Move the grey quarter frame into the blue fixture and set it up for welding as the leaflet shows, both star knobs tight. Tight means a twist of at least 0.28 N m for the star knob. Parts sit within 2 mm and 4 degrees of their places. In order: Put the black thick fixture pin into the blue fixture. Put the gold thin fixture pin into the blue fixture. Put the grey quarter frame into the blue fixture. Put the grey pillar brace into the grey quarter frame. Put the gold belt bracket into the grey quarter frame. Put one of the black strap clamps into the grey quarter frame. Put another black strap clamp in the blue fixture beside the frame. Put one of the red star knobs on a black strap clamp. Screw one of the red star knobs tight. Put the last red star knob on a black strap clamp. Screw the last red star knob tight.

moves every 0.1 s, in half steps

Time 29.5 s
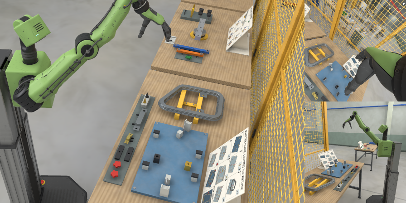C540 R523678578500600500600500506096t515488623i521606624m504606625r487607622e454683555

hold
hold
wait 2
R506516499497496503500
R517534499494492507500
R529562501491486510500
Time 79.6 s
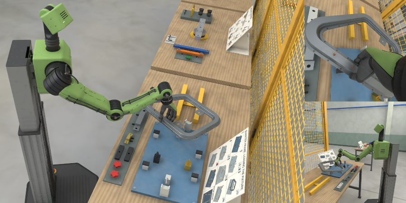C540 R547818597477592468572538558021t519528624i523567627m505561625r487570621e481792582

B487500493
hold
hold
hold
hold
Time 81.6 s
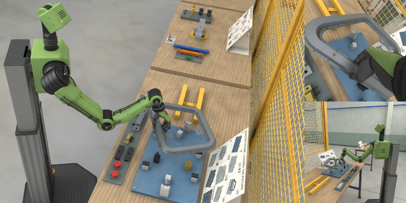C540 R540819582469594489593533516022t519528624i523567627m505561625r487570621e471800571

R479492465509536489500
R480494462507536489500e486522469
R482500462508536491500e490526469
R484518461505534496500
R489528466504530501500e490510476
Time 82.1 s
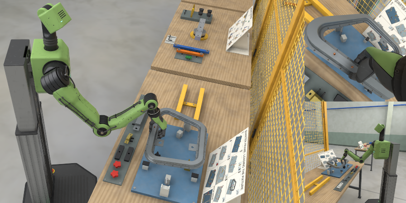C540 R535822575467594503593534486021t520528624i522567627m505561625r487570621e467804564

R494532473501520502500e497512484
R495528483501510502500
R500508487
R498498486
R497494484496498493500
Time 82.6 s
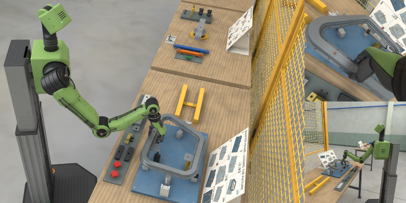C540 R535828575461592507590539479022t521528624i522568627m505561626r487570621e466806563

hold
R499492484495498491500
hold
R499490484493500492500
Re501500489
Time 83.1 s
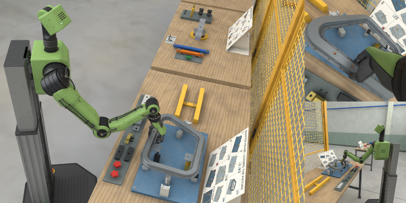C540 R535828574461592506590539480022t521528624i523568627m505561626r487570621e467806563

Re497494490
Re491484490
hold
hold
R498496482493498490500e490492487
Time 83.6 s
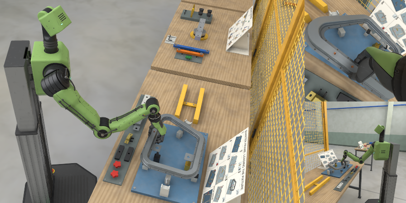C540 R535828574461592506590540480022t521528624i523568627m505561626r487570621e468807563

R499500475490496488500
R497502471490496487500e486504481
R496502474490496488500
R500494479e491494486
R497494484493498490500e492496488
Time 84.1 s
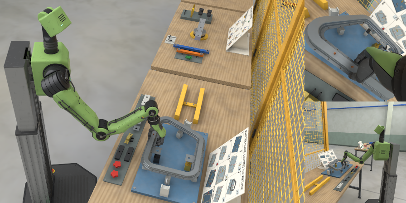C540 R534831571462593502591538483022t520528624i523568627m505562626r487570621e466809561

Rt500533487e491484490
Rt498533487e491486490
Rt497533486e489486491
Rt497534486e489486491
Rr500493498e489486491
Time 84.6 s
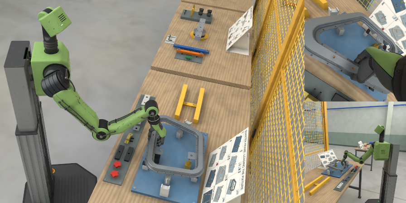C540 R535830571462593502591537483022t513528623i522567627m505563626r487574622e466809561

Rt503534486i498475491m500489495r501491498e489486491
Re489486493
Re489486493
hold
hold
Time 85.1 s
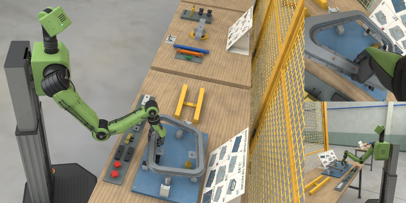C540 R535830570462593501591537483022t512527623i523566626m505563626r488575622e466809561

R500488492498512488500e493490492
R500482494502522487500
R500480494502528487500
R498482494503526489500e504500492
R500484492499518490500
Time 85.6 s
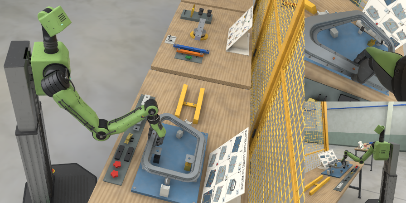C540 R535828572465593513587537467022t513527623i523566626m505563626r488574622e466808561

Re496488493
Re495494491
Re494482494
Re493482492
Re493484492
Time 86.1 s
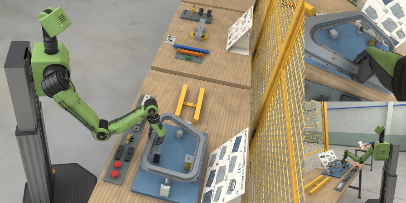C540 R535828572466593514587537466022t513527623i523565626m505562626r488574622e467809561

Re493484492
Re493484492
Re493484492
Re493484492
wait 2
R499496484491496497500e497486490
R498500482489490499500
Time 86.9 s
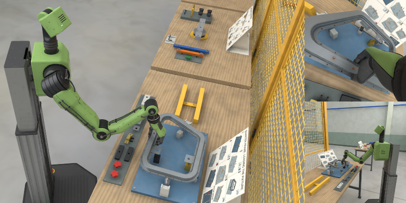C540 R535828572464593513587538467022t513527623i523565626m505562626r488573622e467808561

R499506484e497496490
R498510486e491498490
R500508485
R496510487e491508490
R496502487493500492500
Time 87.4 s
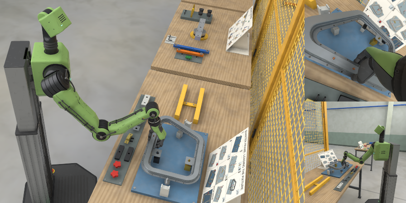C540 R535833571461592510587540470022t512527623i523565626m505563626r488574622e466809561

Re495492491
Re495494491
Re493482492
R498492488e491484492
Re491486492
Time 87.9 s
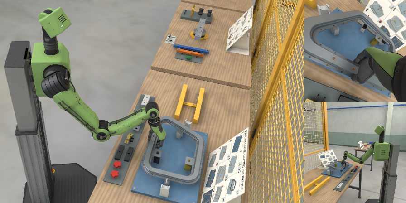C540 R535833571462592510587539470022t512527623i523565626m505563626r488574622e466810561

Re493484492
Re493484492
Re493484492
R498492488e493484492
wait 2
R498500488e491490492
R499506490495502491500
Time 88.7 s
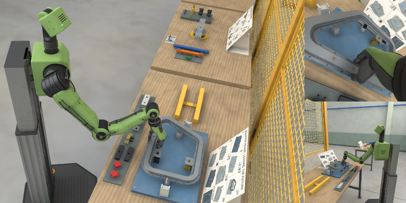C540 R535834571462592510587540470022t512527623i523565626m505563626r488574622e466809561

R497510490e489500493
R497510490
R498506494e490498495
R496508501497500490500
Re494494500
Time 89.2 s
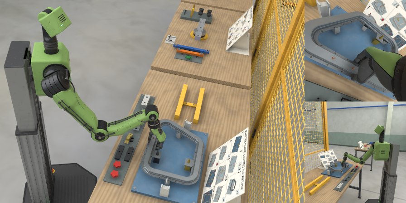C540 R535838572463592511587539470021t512527623i523566626m505562625r488572621e464811561

Re495494497
Re495482497
R497492497e495482497
hold
Re501498497
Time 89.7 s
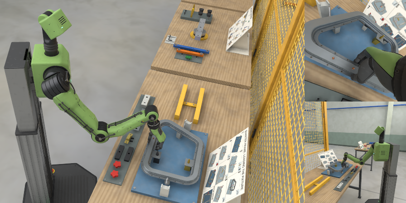C540 R535838572463592512587539470021t512527623i523566626m505562625r488572621e465813561

R497494497e499496498
R497496499
R496504501e491496499
R496504501
Re494494500
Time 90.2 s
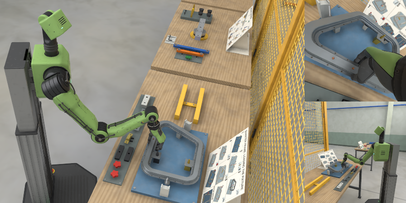C540 R535840572463592512587539470021t512527623i523566626m505561625r488571621e465814561

Rt509533487e496494499
Rt510533487e494484500
R496494501t511533487e494484500
Rt512533487e494484500
R497494503496500493500e494484500
